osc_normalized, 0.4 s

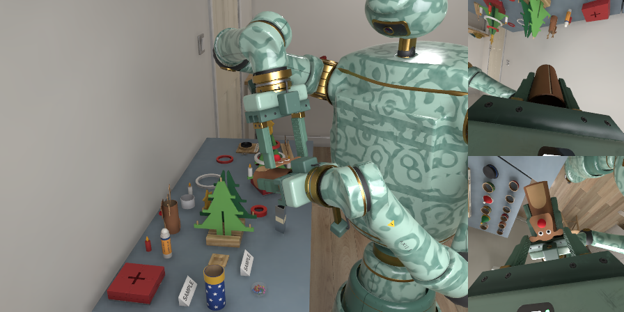R 465 44 1180, 0 28 -96, -100 1 0, 66. L 464 11 1118, 0 -95 -30, 100 0 -1, 45. Base. Camera 922 559 1484, -51 -76 -40, -82 57 -4

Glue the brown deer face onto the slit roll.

[-0.003, 0.026, -0.089, 0.000, 0.000, 0.000, -0.14, 0.000, 0.000, 0.000, 0.000, 0.000, 0.000, 0.23, 0.000, 0.000, 0.000]
